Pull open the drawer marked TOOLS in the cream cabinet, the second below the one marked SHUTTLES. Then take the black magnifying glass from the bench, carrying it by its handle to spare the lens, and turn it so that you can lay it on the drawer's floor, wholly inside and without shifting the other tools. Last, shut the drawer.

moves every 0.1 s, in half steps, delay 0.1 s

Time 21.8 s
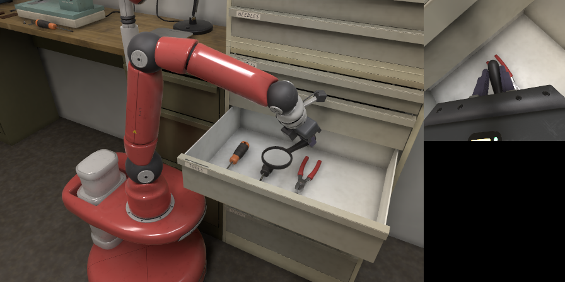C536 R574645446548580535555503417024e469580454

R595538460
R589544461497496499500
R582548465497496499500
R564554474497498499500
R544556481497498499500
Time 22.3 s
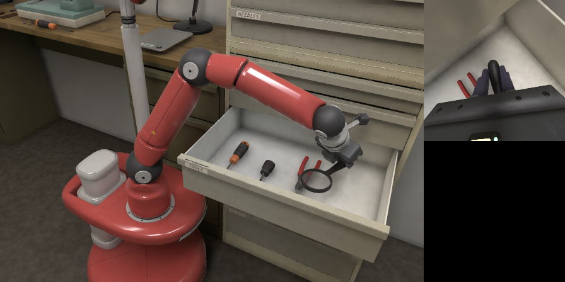C536 R599658436547582534558501418024e496592453

R524550490
R510544494
R501532497
R499520498
R498508501
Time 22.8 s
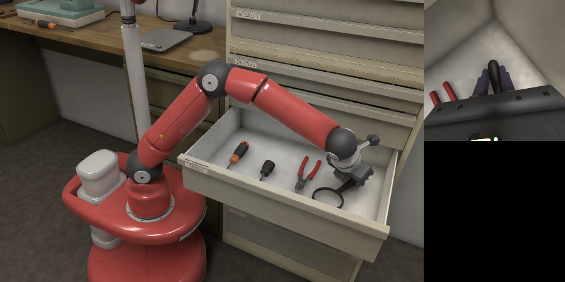C536 R604670434547582533559500419025e502596452

hold
hold
R498500501501500502520
hold
hold
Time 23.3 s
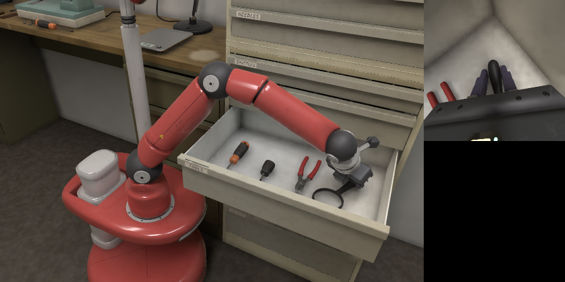C536 R604671434546582533559500419037e502596452

hold
R496490498
R492478495502500499500
R481458488505504497500
R468438477510508497500
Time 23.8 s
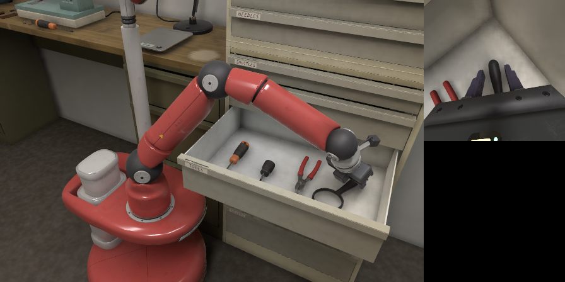C536 R602667433547581534558501418045e500595451

R453426468517512497500
R440422459524516497500
R434424451530520496514
R433430449532520495500
R434436451532520495500
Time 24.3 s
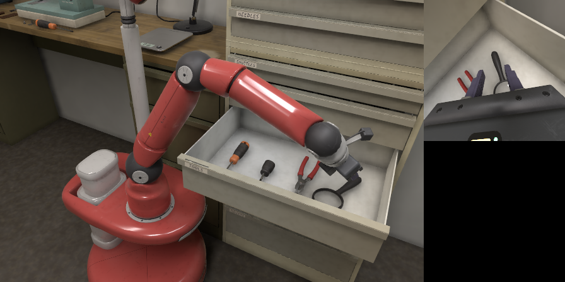C536 R589649423555572542546516413051e488588447

R436444452533520497500
R438448451533520497500
R440452450533520497500
R443456450534520498500
R447460450534520498500e486498488
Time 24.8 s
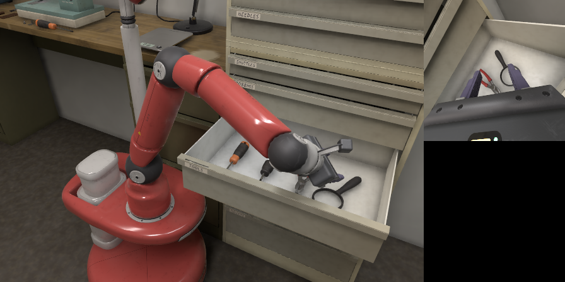C536 R573635410566556550530541414059e476583442

R449466449534518498500
R451470453536518497500
R452476452536518497500
R456482454534518498500
R460490456535518500500
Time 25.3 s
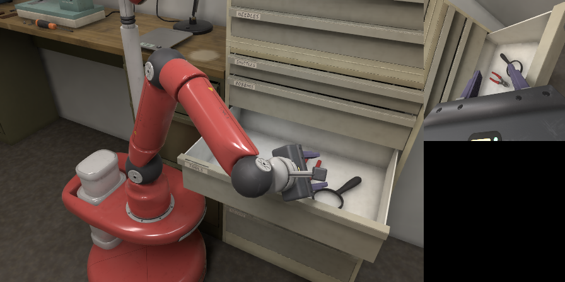C536 R560627397576538553517567428059e472582438

R463496461535516500500
R464504463535516500500
R466512467535516500500
R470518469535516500500
R472524472535514500500
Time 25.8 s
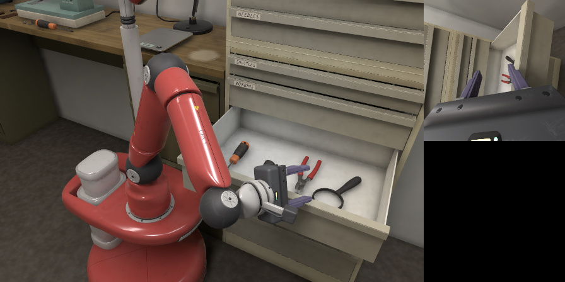C536 R551628387584521550507587451059e472583433

R475530478538514501500
R477534481538514501500
R480538486536514502500
R483540491533514501500
R492542502531512500500
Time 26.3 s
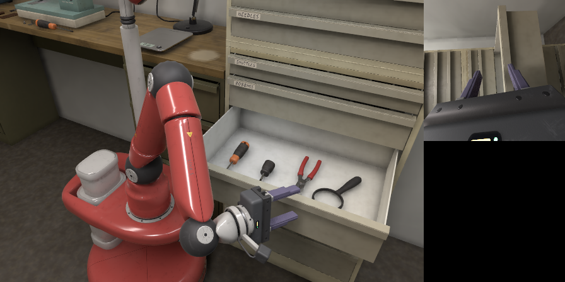C536 R544638381591505542501599486059e475586427

R502540520524510502500
R512530535518508503500
R517516541510504501500
R519506535
R513500525
